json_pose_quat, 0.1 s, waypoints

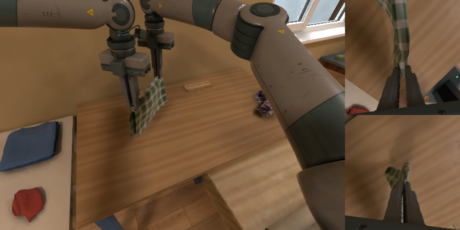R 758 -116 1061, 0 0 -100, -53 -85 0, 4. L 580 0 1061, 0 0 -100, -52 -85 0, 11. Base. Head -14 41. Camera 139 -20 1385, 72 -19 -66, -25 -97 0
{"right": {"position": [0.758, -0.116, 1.061], "rotation": [0.000, 0.962, -0.274, 0.001], "gripper": 0.004}, "left": {"position": [0.580, 0.000, 1.061], "rotation": [0.002, -0.962, 0.273, 0.001], "gripper": 0.011}, "base": [0.000, 0.000, 0.000], "head": [-0.251, 0.720]}

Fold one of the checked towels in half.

{"right": {"position": [0.758, -0.117, 1.061], "gripper": 0.006}, "left": {"position": [0.580, -0.001, 1.061], "rotation": [0.003, -0.962, 0.273, 0.001], "gripper": 0.002}, "base": [0.000, 0.000, -0.161], "head": [-0.268, 0.728]}
